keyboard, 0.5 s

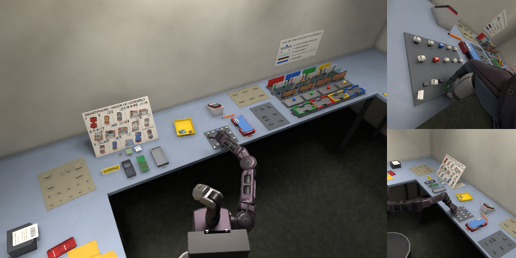R 210 1436 1265, 2 100 3, 43 -4 90, 4, tips 13 26 104, 13 48 105, 6 37 56, -8 35 49, -18 34 45. Base. Camera 2276, 1 72 70, 100 -1 0

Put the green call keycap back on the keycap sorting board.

> r10 x4
